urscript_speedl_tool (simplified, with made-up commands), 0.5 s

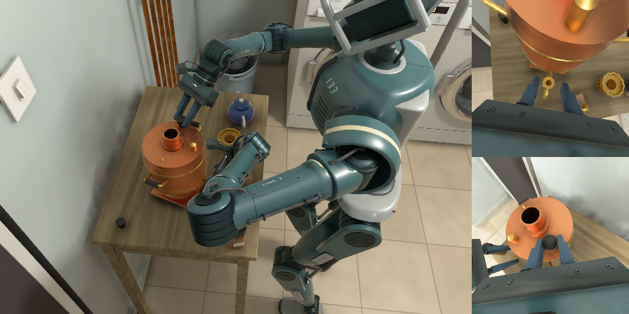R -139 825 784, -48 72 -49, -71 0 70, 27. L -46 929 671, -50 84 22, 41 0 91, 42. Base. Camera 1074, 1 79 62, 100 -2 0

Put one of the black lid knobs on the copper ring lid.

right: speedl(in_tool([-0.009, 0.000, 0.010, 0.00, 0.01, -0.01]), a=5)
right: rq_move(167)
left: speedl(in_tool([0.000, 0.000, 0.000, 0.00, 0.00, 0.00]), a=5)
left: rq_move(157)
set_base([0.000, 0.000, 0.000])
